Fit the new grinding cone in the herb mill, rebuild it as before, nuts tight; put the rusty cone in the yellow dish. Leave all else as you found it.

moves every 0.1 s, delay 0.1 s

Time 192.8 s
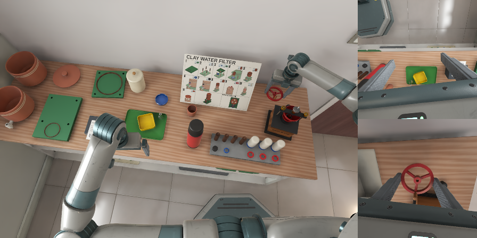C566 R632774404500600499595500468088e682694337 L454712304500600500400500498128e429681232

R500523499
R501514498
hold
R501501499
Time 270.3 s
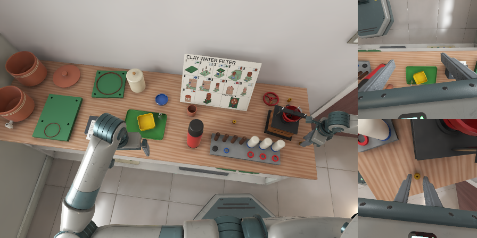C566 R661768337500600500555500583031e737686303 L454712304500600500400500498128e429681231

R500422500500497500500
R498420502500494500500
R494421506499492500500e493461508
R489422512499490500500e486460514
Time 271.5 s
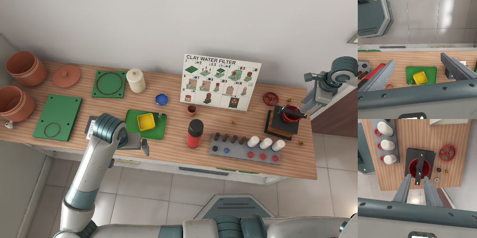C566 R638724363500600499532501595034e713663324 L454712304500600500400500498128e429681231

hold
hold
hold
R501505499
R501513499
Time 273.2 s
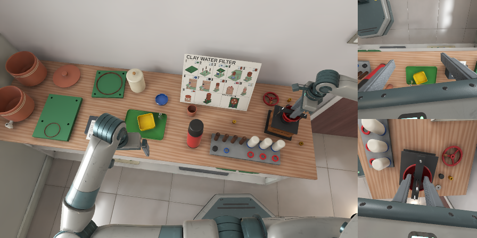C566 R637743364500600500532500595034e713673325 L454712304500600500400500498128e429681232

hold
hold
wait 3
R501493499
R501485499
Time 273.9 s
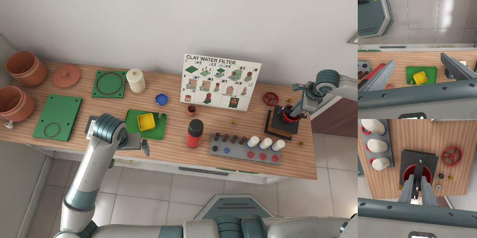C566 R637743364500600499532500595020e713673325 L454712304500600500400500498128e429681231

R501475499
R501468499
R501464500
R501463499
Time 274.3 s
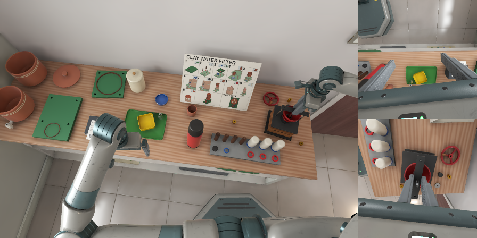C566 R637736364500600500532500595020e713670325 L454712304500600500400500498128e429681231

R501463499
R501464496500501500500
R506470482501506500500e508481492
R512477463500513500500
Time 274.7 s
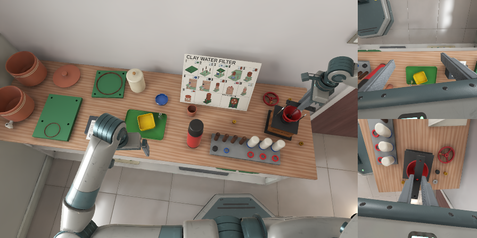C566 R637722363500600500532500595020e713662324 L454712304500600500400500498128e429681231

R518486444500519500500
R522495432500523500500
R523508429499524500500
R522522431499525500500
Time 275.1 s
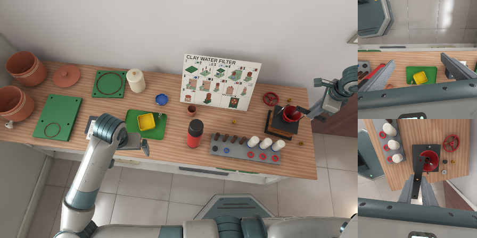C566 R642717347500600501550499586020e722659317 L454712304500600500400500498128e429681231

R518542443498525500500e528519478
R514558457499525501500e519528484
R509570472499525501500e513537491
R506574482499524500500e507542497
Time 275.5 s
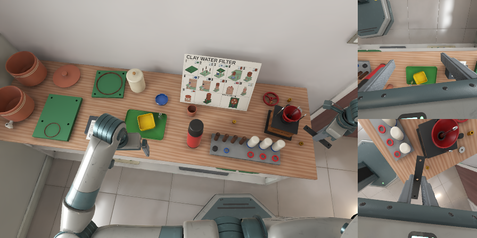C566 R650733325500600501577499564020e733668308 L454712304500600500400500498128e429681231

R503576490499519500500e501544500
R502576495500513500500e499545500
R501573498e496544500
R501567498e496540499
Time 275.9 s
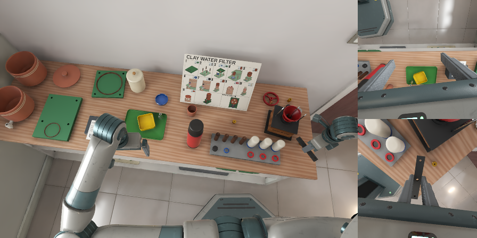C566 R650761322500600499589500546020e733684308 L454712304500600500400500498128e429681232

R501554498e495532499
R501539499e498523498
R500524500e498515499
R500514500e498509500
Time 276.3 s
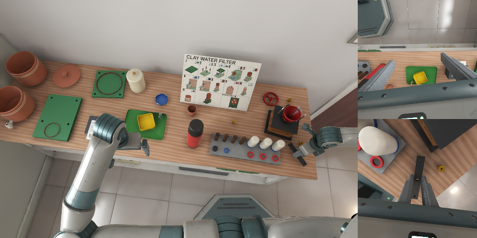C566 R651779322500600500589500545020e732693308 L454712304500600500400500498128e429681232

R500506499e499502501
hold
hold
hold
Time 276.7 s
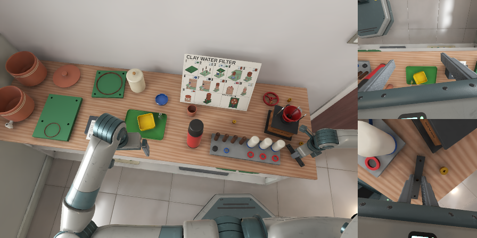C566 R650783322500600500589500545020e731694308 L454712304500600500400500498128e429681231

R501500500500501500511
hold
hold
hold
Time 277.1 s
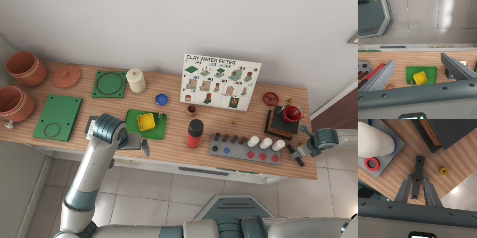C566 R651783322500600500590500544031e731694308 L454712304500600500400500498128e429681231

R501498499
R501491499
R500480499
R500460499
R500443499500499500500
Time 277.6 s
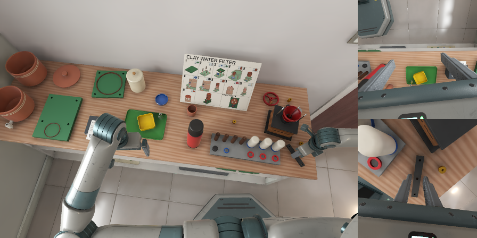C566 R650776322500600500590500544031e732691308 L454712304500600500400500498128e429681231

R501427500500497500500
R501420500500493500500e505453500
R499417504500486500500e501449501
R497417510500478500500e496450503
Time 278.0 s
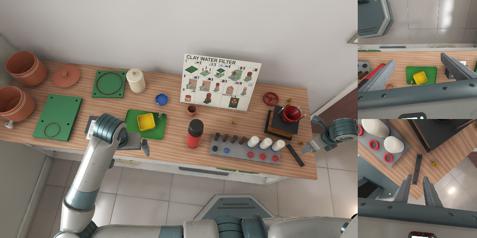C566 R650749323500600501586500551031e734675308 L454712304500600500400500498128e429681231

R493422523499473500500e489455508
R488431538499471500540
R483452556499471500540
R479473569500472500540
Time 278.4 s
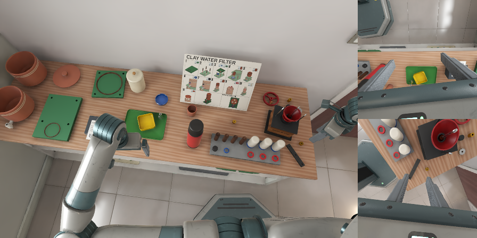C566 R646725335500600500564500577072e728662312 L454712304500600500400500498128e429681232

R478490574500473500523
R479499570501475500500e460501531
R484506553501480500500e468505524
R490509535501487500500e478505516
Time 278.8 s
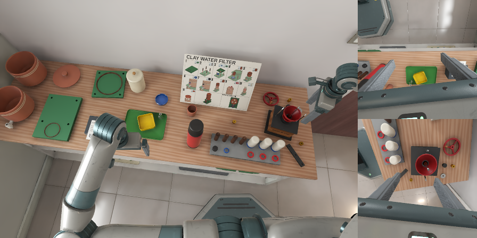C566 R639722357500600499540501592095e718662321 L454712304500600500400500498128e429681232

R496508517501493500500
hold
hold
hold
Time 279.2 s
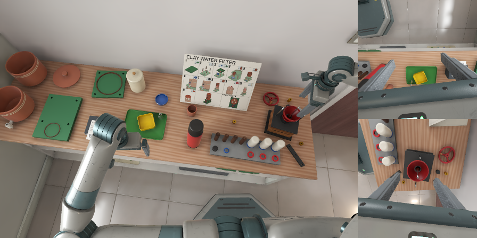C566 R637725364500600499531501595095e712663325 L454712304500600500400500498128e429681231

R501508500501500500500
R501517500
R501532499
R501542499
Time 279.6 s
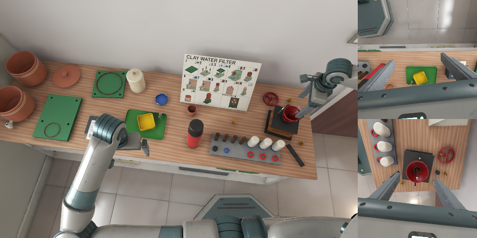C566 R637730364500600500531500595095e713666325 L454712304500600500400500498128e429681231

R501546499
R501542499
R501531499
R501520499
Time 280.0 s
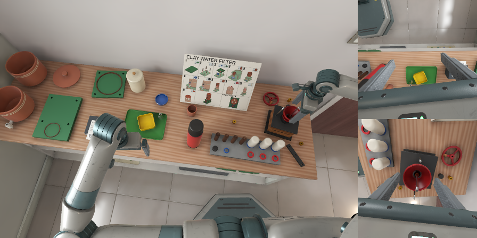C566 R637745364500600500531500595095e713675325 L454712304500600500400500498128e429681231

R501509499
hold
R501500499
hold
R501499499500500500460
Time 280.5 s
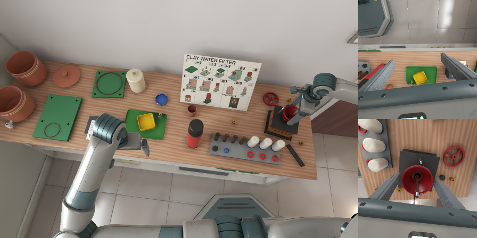C566 R637748364500600500531500595095e713676325 L454712304500600500400500498128e429681231

R501499499500500500460
R501499499500500500460
R501499499500500500490
R501499499500500500490
R501499499500500500490
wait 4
R500491499
R500481499e498488501
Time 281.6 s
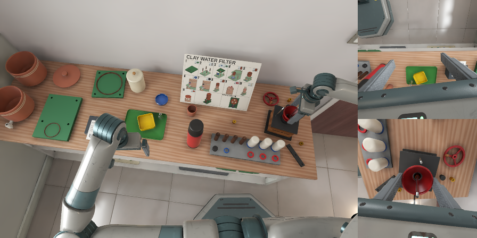C566 R637748364500600500531500595082e713676325 L454712304500600500400500498128e429681231

R500469500e498481501
R501462499
R501458499
R501458499
